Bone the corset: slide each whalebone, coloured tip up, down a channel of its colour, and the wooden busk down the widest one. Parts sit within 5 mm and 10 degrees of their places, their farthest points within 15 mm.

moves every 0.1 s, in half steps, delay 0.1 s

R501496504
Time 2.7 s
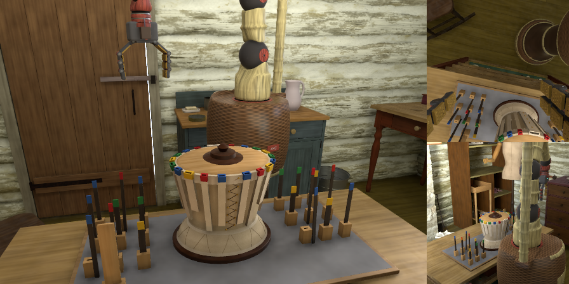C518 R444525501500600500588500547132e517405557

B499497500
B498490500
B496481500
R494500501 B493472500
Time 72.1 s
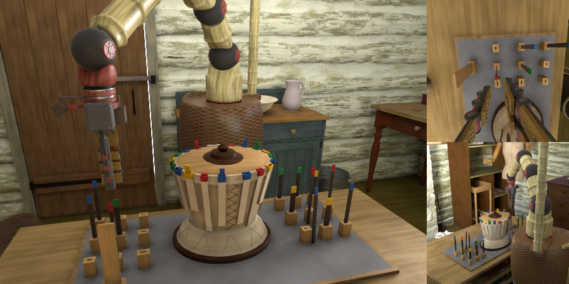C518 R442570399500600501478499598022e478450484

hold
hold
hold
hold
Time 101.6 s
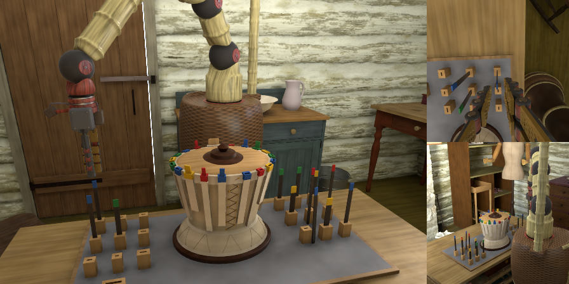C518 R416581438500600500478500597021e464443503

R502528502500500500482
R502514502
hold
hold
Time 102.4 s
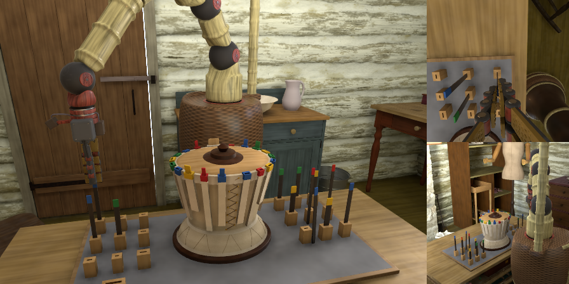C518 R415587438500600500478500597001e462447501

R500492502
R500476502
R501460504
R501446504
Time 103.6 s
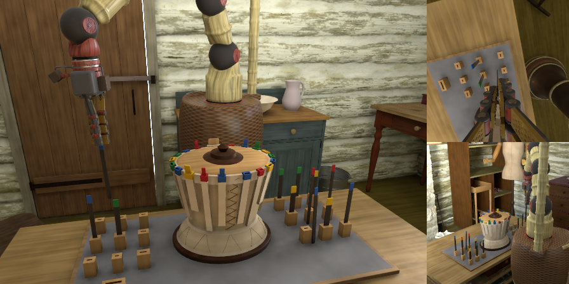C518 R427554433503600503501497600001e472432507

R565416475505538495500
R565416475507538493500
R565414475507538493500
R565416475507538495500
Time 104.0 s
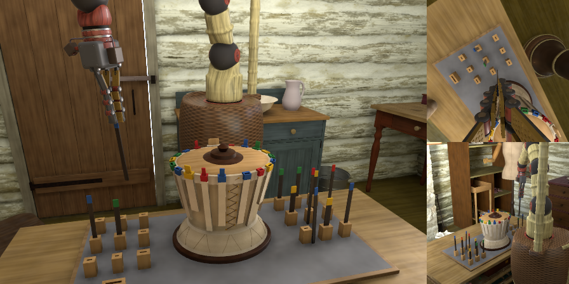C518 R440537427508600505528493596001e480426508

R566418473507538495500
R567420475509538495500
R569426476509536495500
R576442473509536497500
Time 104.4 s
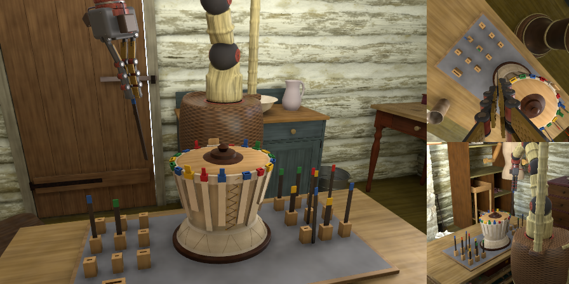C518 R454521421512599508552487584001e486422508

R582462472509536497500
R580488473507532497500
R569508480507526497500
R544522492505516497500
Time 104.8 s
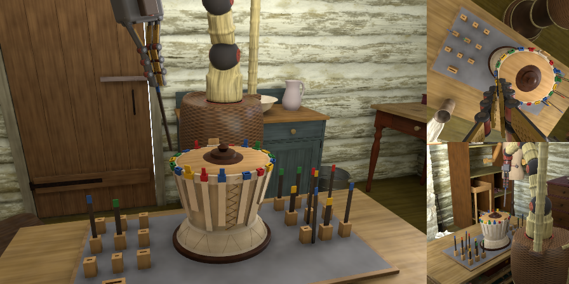C518 R472516414516598511572481567001e492423504

R522524502
R507516505498502498500
hold
hold
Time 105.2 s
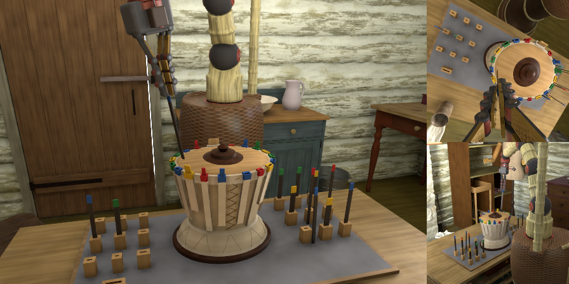C518 R475520414517598511574480564001e493424503

hold
hold
hold
hold
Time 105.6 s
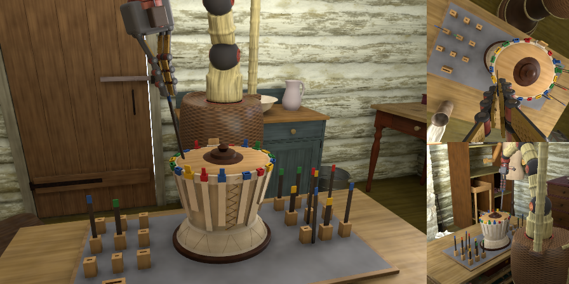C518 R475520414517598511574480564001e493424503

R498500502
R496502501
R494504499
R494504497500500502500
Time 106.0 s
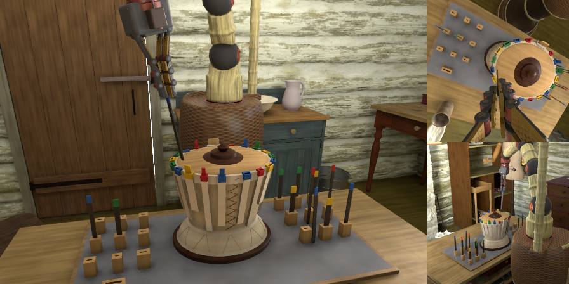C518 R474521413517598511574480564001e492424503

R496504497
R496504497
R496504499
R494504499
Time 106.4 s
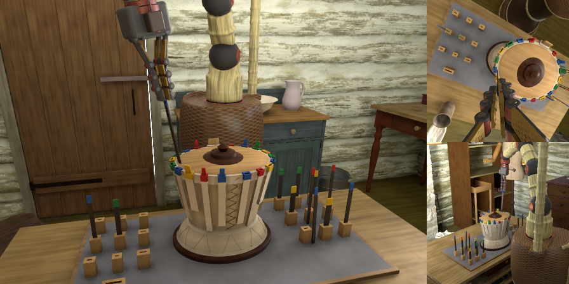C518 R473523412517598511574480564001e492425501

R494504499
R496504499
R498506500
R500506502502498502500
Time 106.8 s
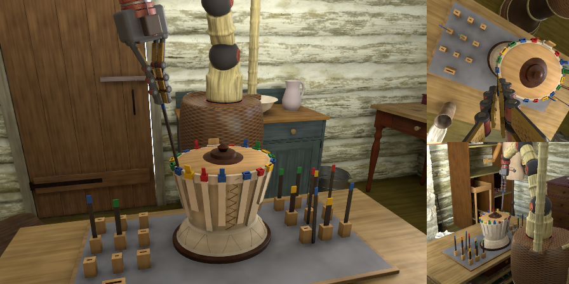C518 R472524411517598511574480564001e491427500

R501506504
R503506505500500500500
R503508505
R501506504
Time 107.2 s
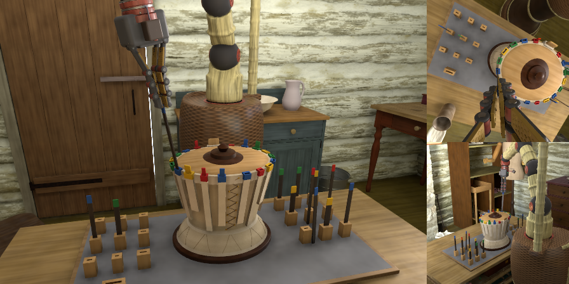C518 R472526411516598512574480564001e491428499

R503508505
R503508505
hold
hold
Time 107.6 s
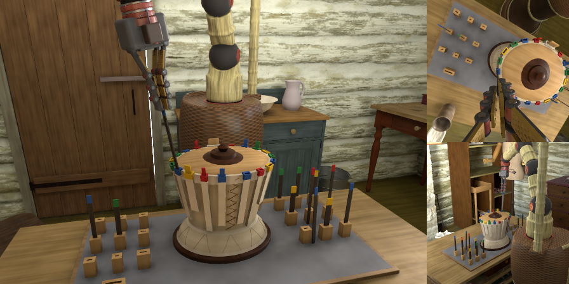C518 R472528411516598511574480564001e491428499

hold
R505514507
R506530509
R512554510
R514572513
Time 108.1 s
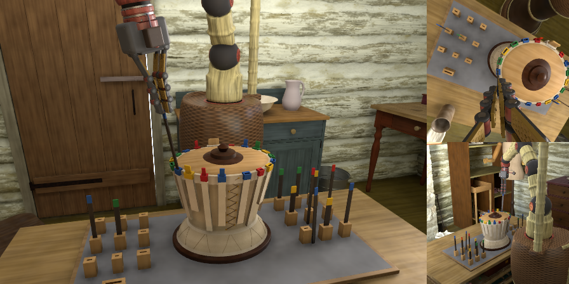C518 R472530411516598511574480564001e491428499

R518584513
R518586515
R518586515
R518586515
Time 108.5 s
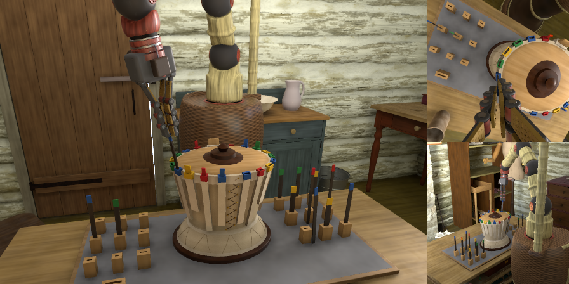C518 R475545413516598512574480565002e491432496

R518578515
R514560513
R510540510
R507522507
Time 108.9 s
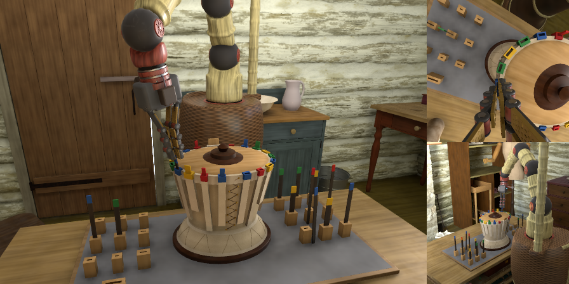C518 R477560414516598511574480565002e491437493

R505512505
R505510505
R505508505
R505506505
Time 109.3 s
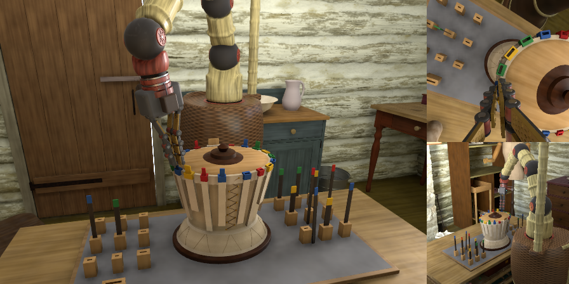C518 R478563415516598511574480565001e491438492

hold
R505504505
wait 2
R505506505
R505510505
R507514507
R502496502500500500500
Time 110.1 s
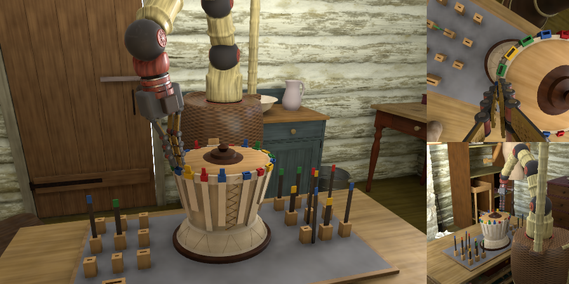C518 R478563415516598511574481565001e491438492

hold
hold
hold
hold
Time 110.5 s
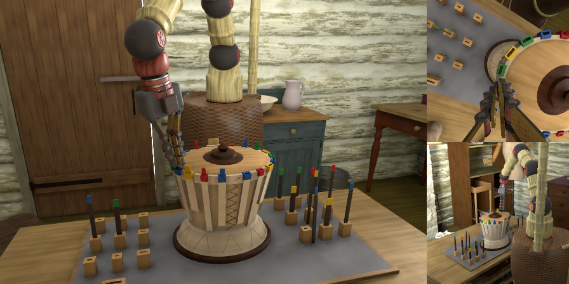C518 R478563415516598511574480565001e491438492

hold
R503496505500500500511
hold
hold
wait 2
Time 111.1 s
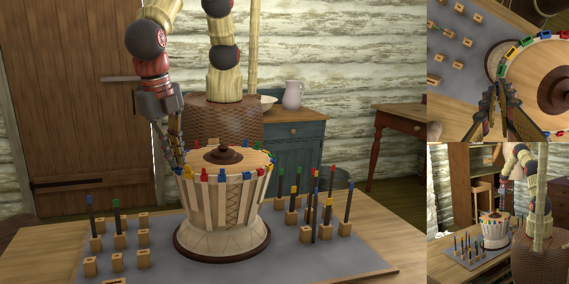C518 R478563415516598512574480565009e491438492

hold
hold
hold
hold
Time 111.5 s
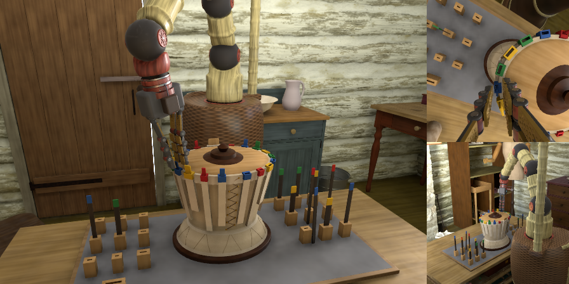C518 R478563415516598512574480565017e491438492

R502494502
R502492502500500500505
R500482502
R496470501
R494456499498498500500
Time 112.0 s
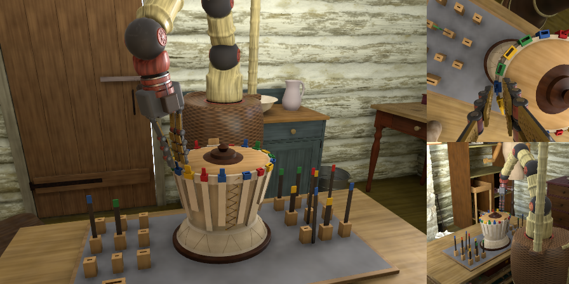C518 R478561415516598512574480565017e491437493

R492450499498496500500
R480460500496488501500
R465480504496480501500
R446496505494472501500
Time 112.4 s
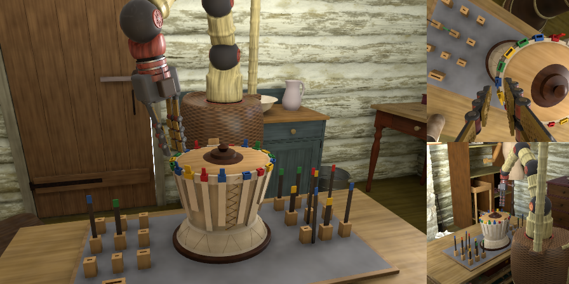C518 R475554414515598511571482568022e491434495

R432500504492466501500
R426506505489462502500
R428512508491460505500
R430520508491462505500
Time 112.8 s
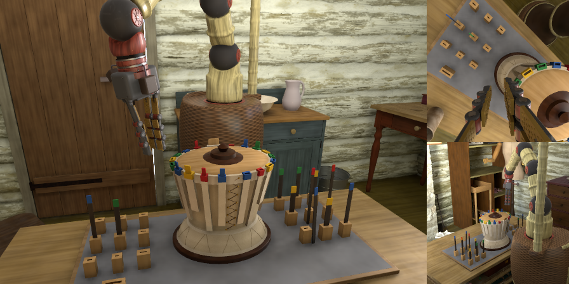C518 R462554414513599508554486583022e486435495

R432524506491462505500
R432528506491462505500
R432528504493460505500
R432530506493460505500
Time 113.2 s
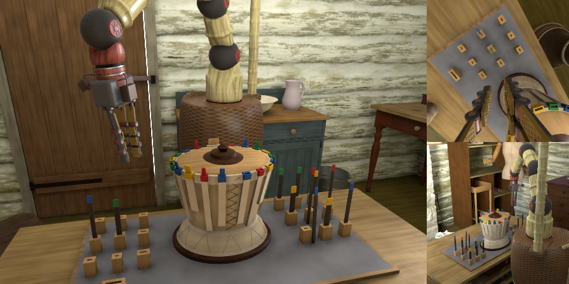C518 R447560415508600505529492596022e480439495

R430528506493462505500
R430528506493462505500
R432528506493462507500
R440528506493464507500
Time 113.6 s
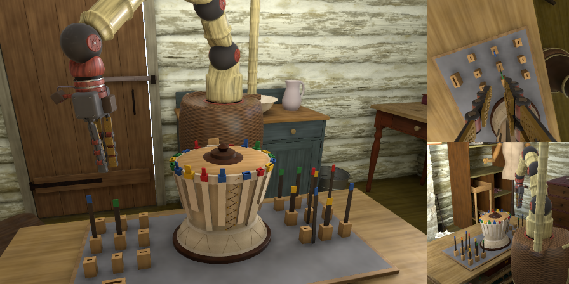C518 R433566416504600503501497600022e473444494

R448524507495470505500
R464526506497480504500
R483528505499490504500
R496518501500496502500
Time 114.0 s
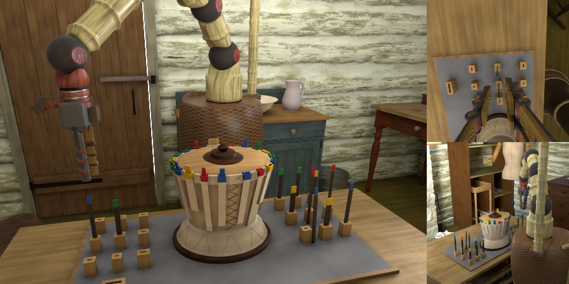C518 R421574416501600500479500598022e467449493

R502506502
hold
hold
hold
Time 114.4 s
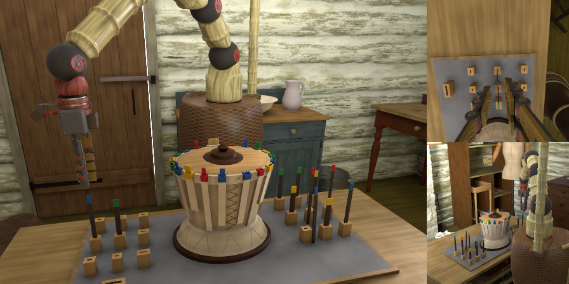C518 R421576416500600500478500597022e467450492

hold
R502506502498500500491
R502516502
R499530504
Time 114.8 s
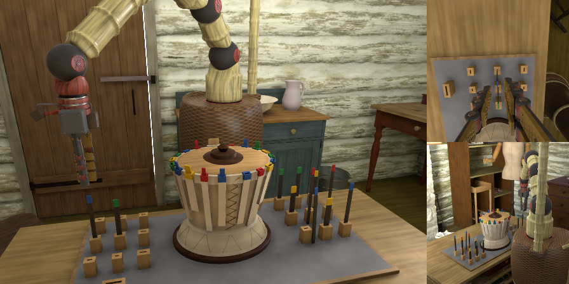C518 R421576416500600500478500597022e467450492

R498538502500500502500
R499538504
R501530504500500502482
R500514502
